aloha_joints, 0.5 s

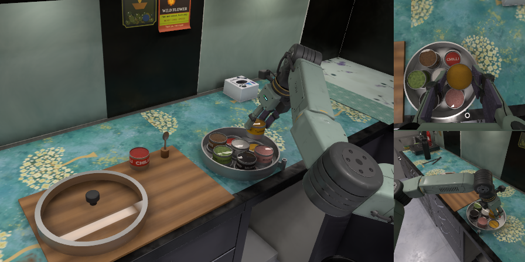R joints -56 104 75 104 89 80 -39, 798 -9 947, 42 -9 -90, -21 -98 -1, 53. Torso joints 579. Camera 310 769 1440, 59 -63 -51, -70 -71 7
[-0.975, 1.821, 1.316, 1.819, 1.549, 1.403, -0.685, 0.44, 0.579]

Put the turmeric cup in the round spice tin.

[-0.948, 1.824, 1.324, 1.826, 1.555, 1.397, -0.723, 0.39, 0.579]
